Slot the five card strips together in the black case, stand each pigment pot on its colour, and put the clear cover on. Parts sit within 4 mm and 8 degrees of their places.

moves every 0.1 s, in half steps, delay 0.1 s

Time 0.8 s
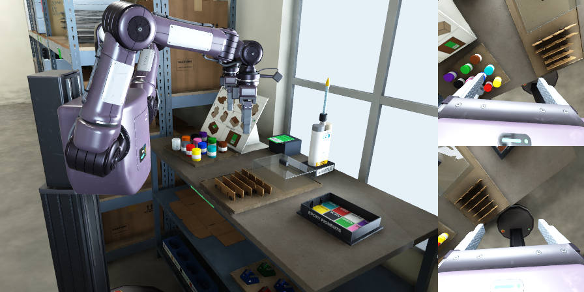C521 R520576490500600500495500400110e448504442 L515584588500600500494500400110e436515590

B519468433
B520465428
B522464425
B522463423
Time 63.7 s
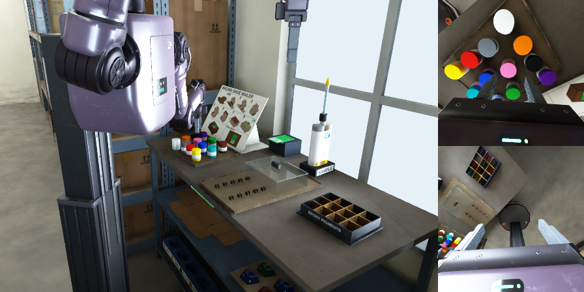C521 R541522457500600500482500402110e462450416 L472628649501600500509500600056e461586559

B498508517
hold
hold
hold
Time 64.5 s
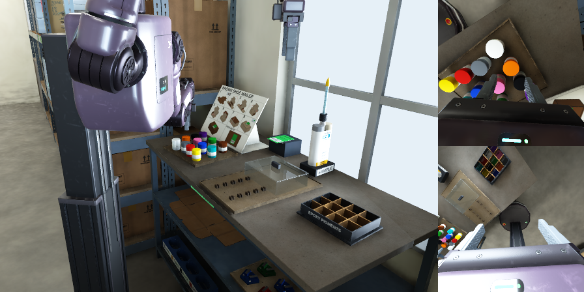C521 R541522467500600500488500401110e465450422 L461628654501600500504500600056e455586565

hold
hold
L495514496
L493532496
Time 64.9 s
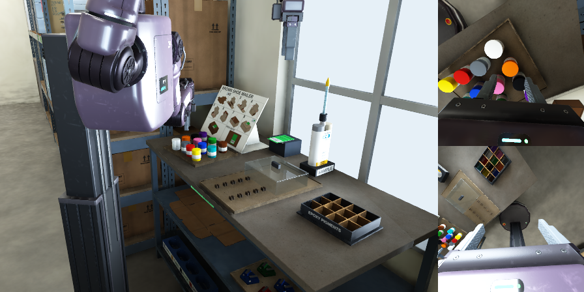C521 R541522467500600500488500401110e465450422 L461628654501600500504500600056e455586565

L491546495
L493550496502500501500
L495544496
L498532496500498500478
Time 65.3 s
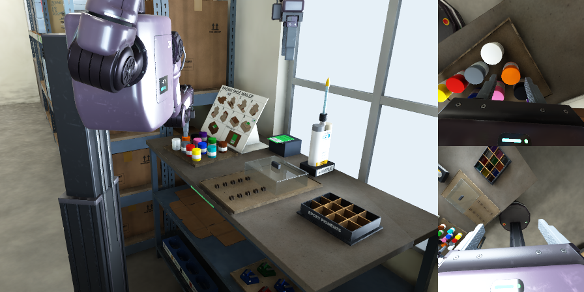C521 R540522467500600500488500401110e465450422 L460637654500600500504500600056e456587564

R497498497 L497516497
hold
L498498499
hold
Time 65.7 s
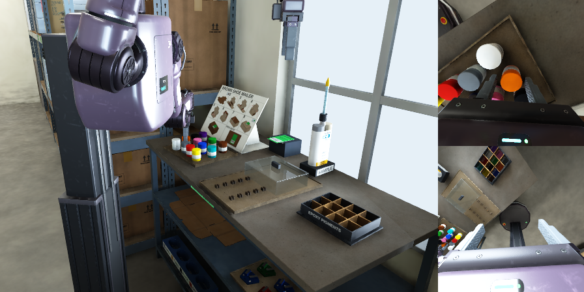C521 R541522467500600500488500401110e465450422 L460642654500600500503500600056e456587563

hold
hold
hold
L498498499500502500492
hold
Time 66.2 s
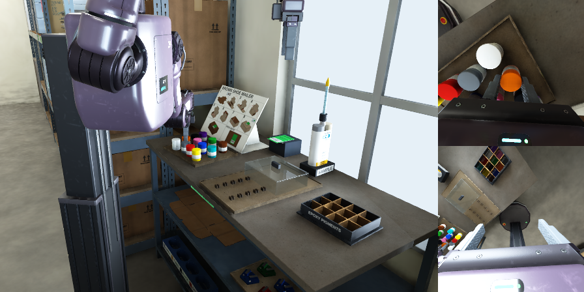C521 R541522467500600500488500401110e465450422 L460642654500600500503500600041e456587563

L497498497500500500500
hold
L498486499500502500490
L498464499500506500500
L501440496500510500500
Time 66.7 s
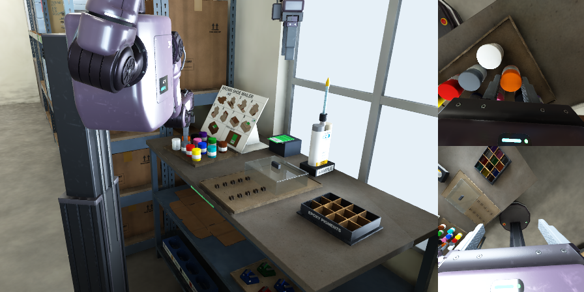C521 R541522467500600500488500401110e465450422 L460641654500600500504500600041e456587563

L506426487500514500500
L518434468500518500500
L536462444500520500500
L549484427500520500500
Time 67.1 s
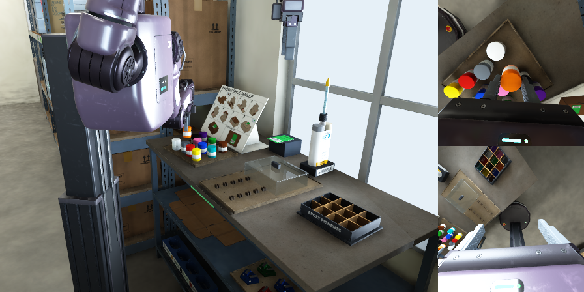C521 R540522467500600500488500401110e465450422 L462627651500600501515499599041e455588561

L558494416498522499500
L561498413498522499500
L561500413498522499500
L561500413500524500500
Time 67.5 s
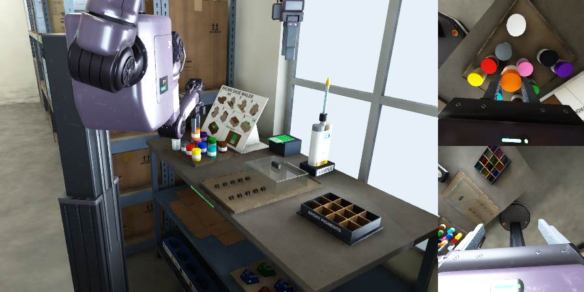C521 R541522467500600500488500401110e465450422 L475625633500600501531499595041e454593548

L561500413500524500500e498510442
L559500412498522499500
L562500411498522499500
L561500413500524500500
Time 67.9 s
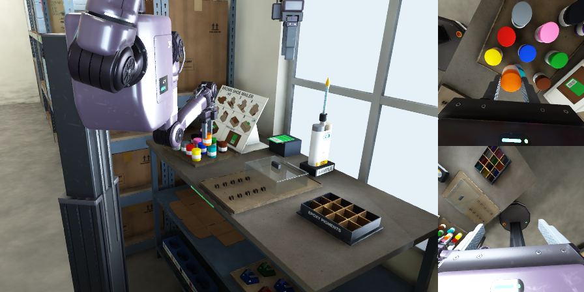C521 R540522467500600500488500401110e465450422 L489626614500600501547499588041e453596534

L559498412500524500500
L559498412498522499500
L558500413498522499500
L561500413498522499500
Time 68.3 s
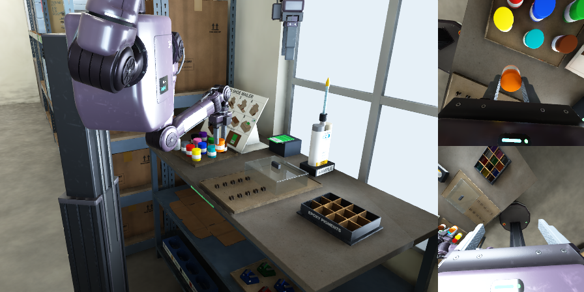C521 R541522467500600500488500401110e465450422 L504626594500600501563499578041e449596526

L561498413500522500500
L561498413500524500500
L560498414498524499500
L561498413498522499500
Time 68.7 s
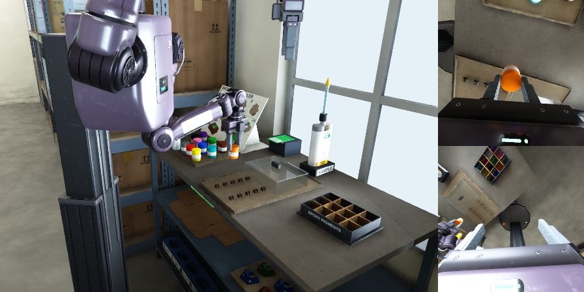C521 R541522467500600500488500401110e465450422 L518626575500600501576500565041e446595525

L561498413500522500500
L561498413500524500500
L561498413498524499500
L562498414498522499500e545502498
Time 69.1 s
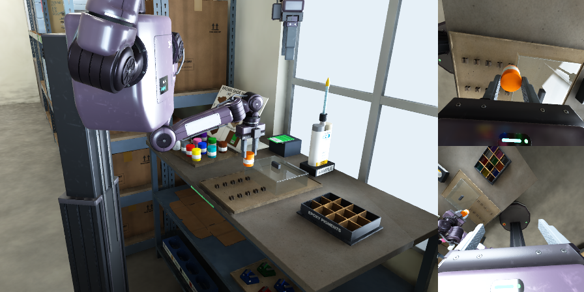C521 R541522467500600500488500401110e465450422 L532626555500600501586500551041e449596528

L561498413498522499500e551500495
L561498413500522500500e555498496
L561498413500524500500
L561498413498524499500
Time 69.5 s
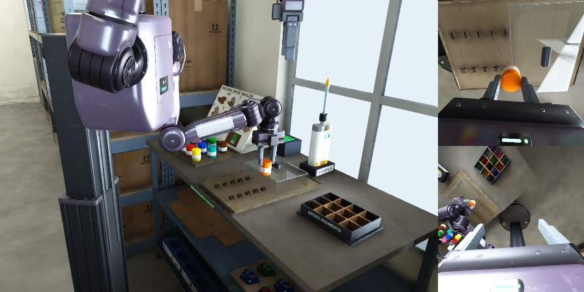C521 R541522467500600500488500401110e465450422 L546626536499600501594500535041e460596528

L561498413498522499500
L561498413498522499500
L561496413498524499500
L559496412498524499500
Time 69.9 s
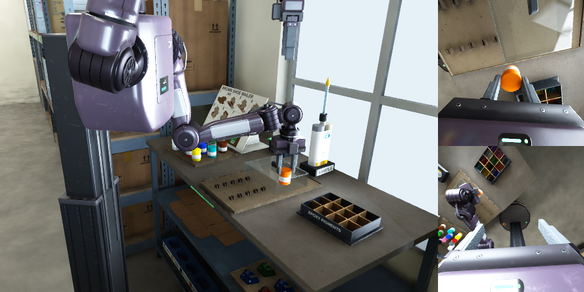C521 R541522467500600500488500401110e465450422 L561626517499600500598501518041e473593525

L559498412501522498500
L559498412501522498500
L561496413498524499500
L561496413498524499500
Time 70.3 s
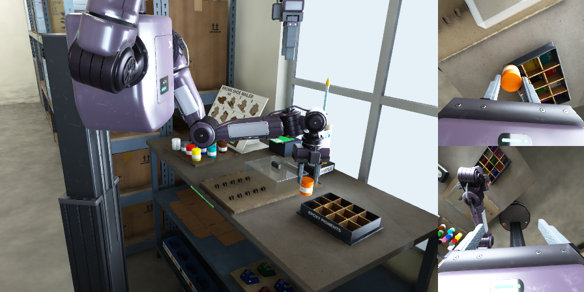C521 R541522467500600500488500401110e465450422 L575626498499600501600501500041e488587519

L559498412498522499500
L552502424498518499500
L538506444498512499500
L521506465498508499500
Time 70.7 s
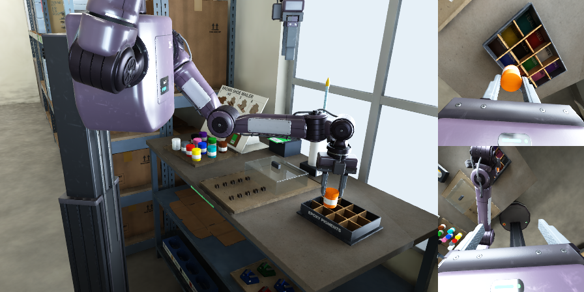C521 R541522467500600500488500401110e465450422 L589627479499600501599501483041e503575510

L506502487
hold
hold
hold
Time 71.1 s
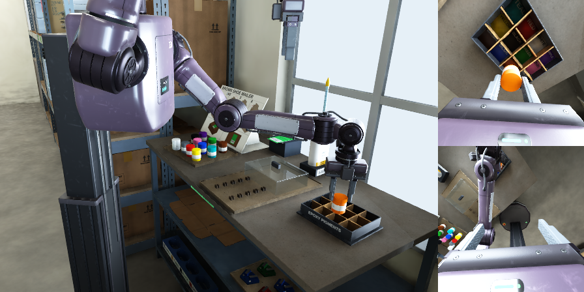C521 R540522467500600500488500401110e465450422 L592628475500600500598500479041e507570508

hold
hold
hold
L496496502
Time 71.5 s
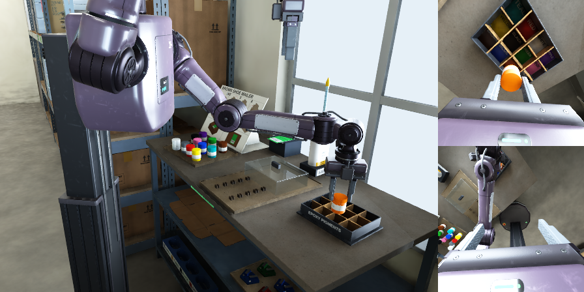C521 R541522467500600500488500401110e465450422 L592628475500600500598500480041e507570508

hold
hold
hold
L497518500
L497538500
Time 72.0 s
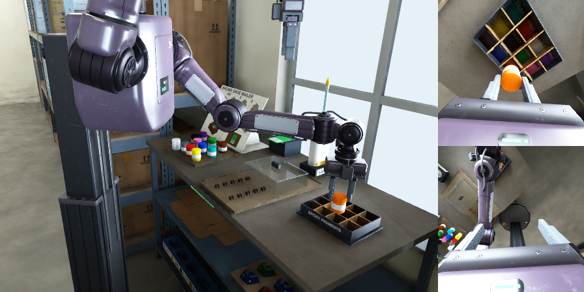C521 R540522467500600500488500401110e465450422 L592628475500600500598500480041e507571508

L496550499
L497552500
L497542500
L497528500
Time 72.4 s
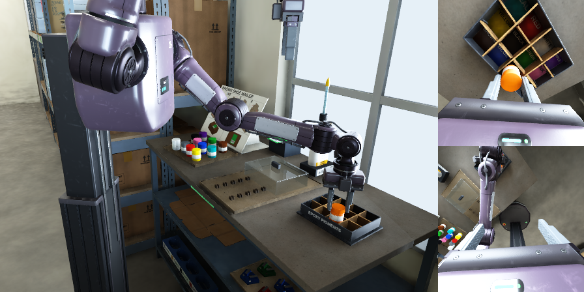C521 R541522467500600500488500401110e465450422 L592638475499600500598501480041e508569507

L494516501
L494506501498498499515
hold
L497502500500500500500
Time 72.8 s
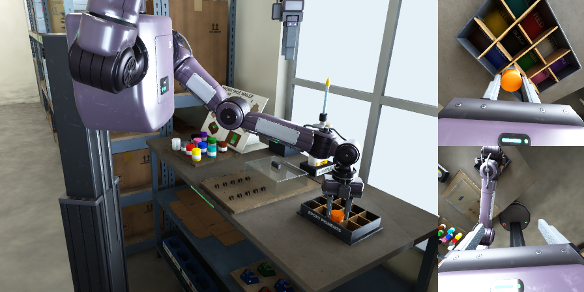C521 R540522467500600500488500401110e465450422 L592643475500600500598500480041e509568507

hold
L497498500
hold
hold
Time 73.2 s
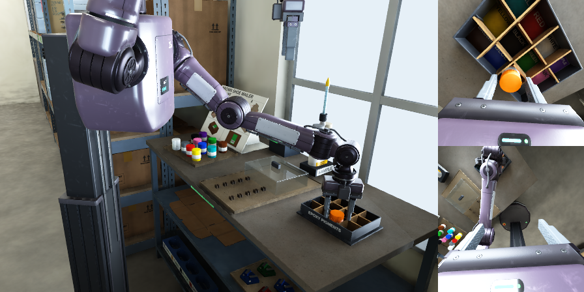C521 R541522467500600500488500401110e465450422 L592644475500600500598500480056e509568507

hold
hold
hold
L497486500
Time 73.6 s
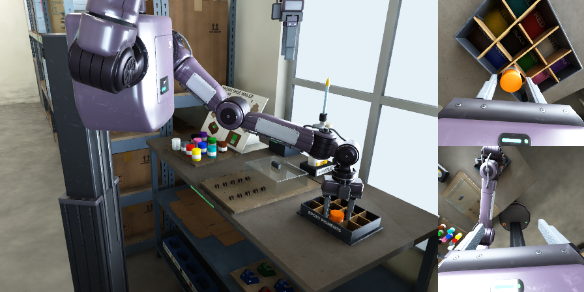C521 R540522467500600500488500401110e465450422 L592643475500600500598500480056e509568507

L495474503500498500500
L486462517500494500500
L475458534500488500500
L459464560500482500500
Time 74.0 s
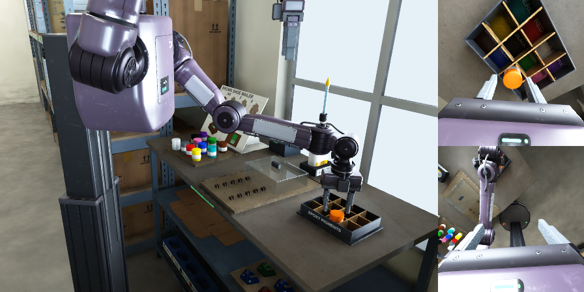C521 R541522467500600500488500401110e465450422 L590637477500600500599500483056e506572508

L445474579500478500500
L442486587500476500500
L442494590502474501500
L441498588502476501500
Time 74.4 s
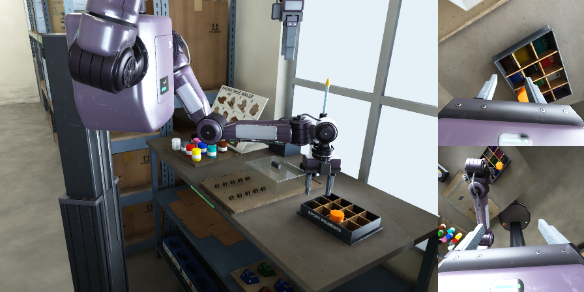C521 R540522467500600500488500401110e465450422 L579632495501600500600499501056e493584517

L441498588502476501500
L441500588502476501500e443524526
L441500588500476500500
L441500588500476500500
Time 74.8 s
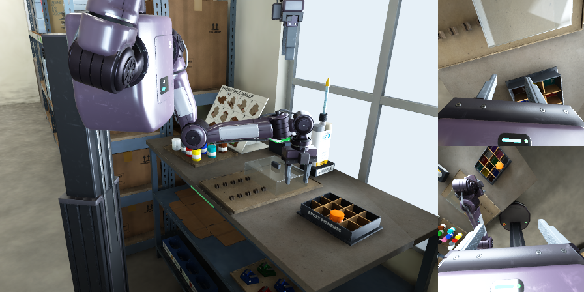C521 R541522467500600500488500401110e465450422 L566632515500600500598500519056e478592524

L442498587502476501500
L442498587502476501500
L442500587500476500500
L443500585500478500500
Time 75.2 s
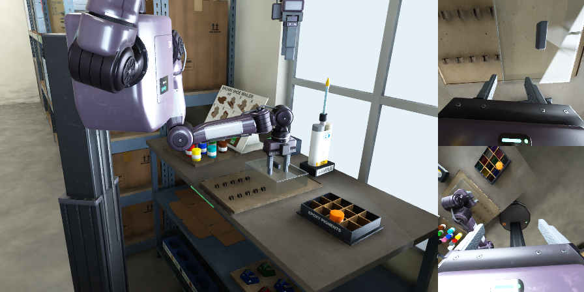C521 R540522467500600500488500401110e465450422 L553632535500600500593500537056e465595528

L443498585502478501500
L442498587502476501500
L442498587500476500500
L442498587500476500500
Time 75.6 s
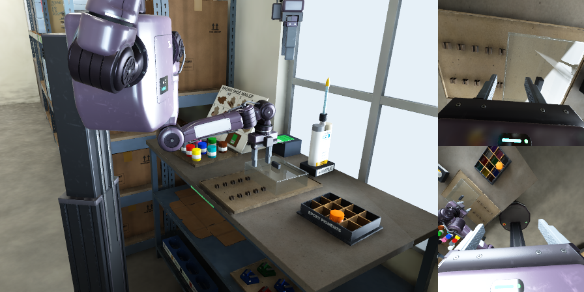C521 R540522467500600500488500401110e465450422 L540632554500600500584500554056e456596529

L443498585502476501500
L443498585502476501500e491500498
L442498587503476500500e498500496
L442498587503476500500e502500504
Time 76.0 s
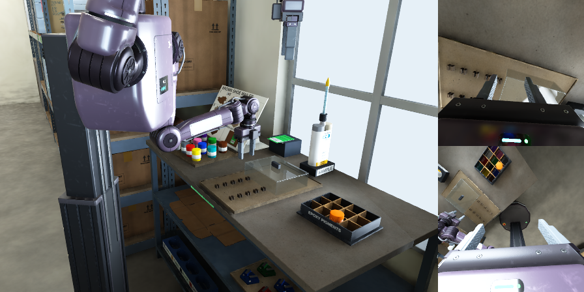C521 R540522467500600500488500401110e465450422 L527632574500600500573500568056e452596527

L442498587500478500500e507500514
L442498587500478500500e512500517
L442498587502476501500
L442498587502476501500
